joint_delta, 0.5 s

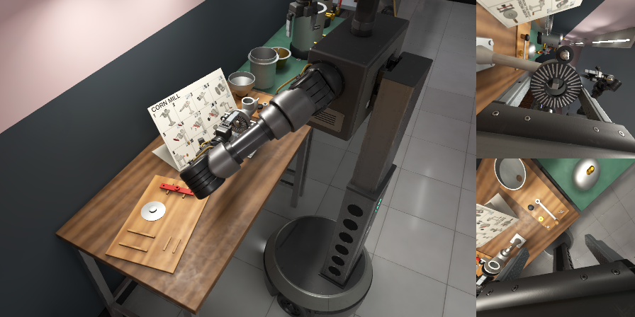R joints 138 45 -120 131 -73 29 -163, 400 -299 442, 0 0 -100, -42 -91 0, 110. L joints 42 58 -91 105 8 37 -43, 410 153 221, 14 -99 0, 0 0 100, 93. Torso joints 854. Base. Camera -285 1085 1155, 43 -58 -69, -81 -59 -1

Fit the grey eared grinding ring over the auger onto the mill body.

R500500500501500500501500 L500485502505498482498489 B500500500
